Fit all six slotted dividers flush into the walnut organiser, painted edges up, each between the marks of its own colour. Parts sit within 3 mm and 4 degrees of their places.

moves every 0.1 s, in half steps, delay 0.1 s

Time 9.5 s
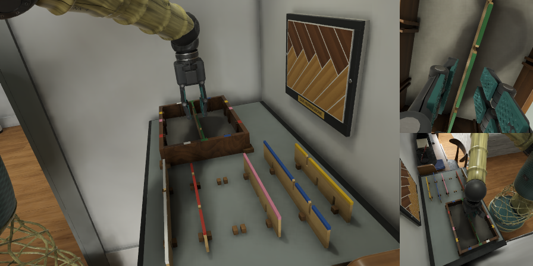C527 R487572436500600500599500513035e444481332

R498494392e485486401
R499500381e482490395
R498500376e477492392
R498498376e474496391
R496500378e469500395
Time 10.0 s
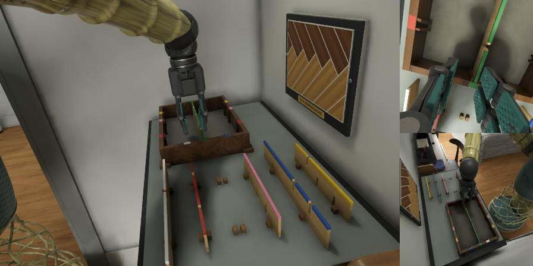C527 R486570405500600500599500514035e439477304

R498500376e465504396
R498500379e462506399
R497500385e460508406
R499502402e464510420
R499506425e472512442
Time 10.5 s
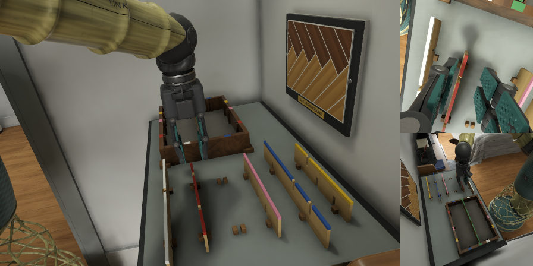C527 R485570373500600501599500514035e429478275

R499508452e483508464
R499508477
R501506492
hold
hold
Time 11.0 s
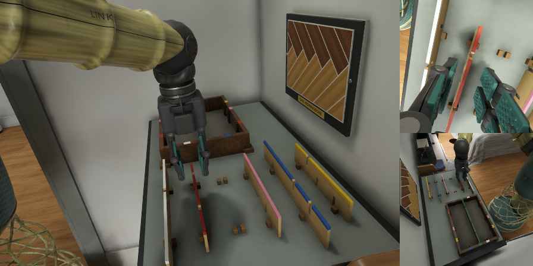C527 R485572364500600500599500514035e425480266

hold
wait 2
R498514501
R498528501
R501542502
R501546502e514520504
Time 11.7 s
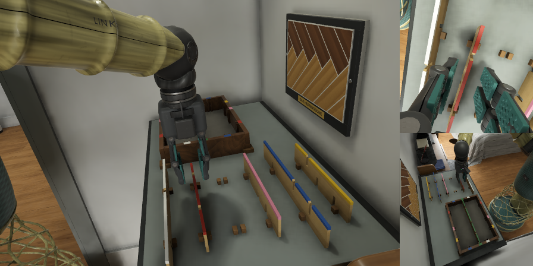C527 R485575363500600500599500513035e426481266

R498538501e511520501
R498526501
R500512500
R500504500
hold
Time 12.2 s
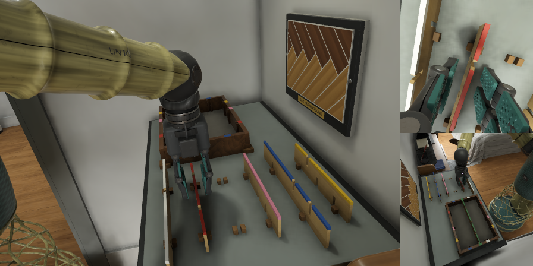C527 R485584364500600500599500513035e428485267

hold
R498498501500500500465
hold
hold
hold
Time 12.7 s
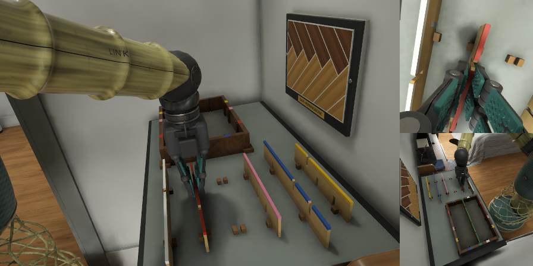C527 R485584364500600500599500513004e428485267

hold
hold
R500474500
R501446502500502500500
R501420507500506500500e483470501
R501414517498512501500e486466512
